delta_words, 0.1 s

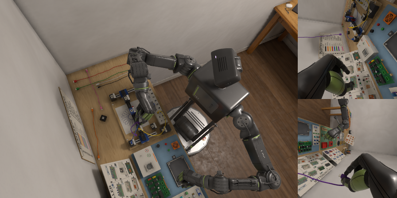R -13 871 255, -45 64 -62, 81 -1 -59, 1, tips 16 36 125, 16 58 126, 7 45 65, -10 43 57, -22 41 52. L 208 1178 6, -51 75 -43, 64 0 -77, 12, tips 15 -28 125, 15 -66 126, 7 -43 74, -10 -40 66, -21 -39 60. Base. Camera 1424, 3 92 38, 100 -3 0

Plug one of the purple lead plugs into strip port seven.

R away 1 tipaway 0 close 1t500507498i501492498m500500500l500500500 L right 0t500500500i500500500m499500499r500499499l499500499 B500500500
